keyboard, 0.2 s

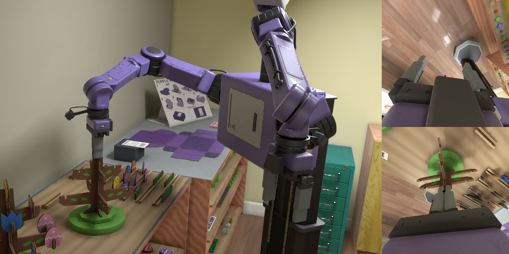R -275 521 1453, -1 100 -1, -46 0 89, 5. L 218 411 897, 0 100 0, -44 0 90, 94. Base. Camera 1560, 2 27 96, 100 -6 0

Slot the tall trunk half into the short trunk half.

R> z13
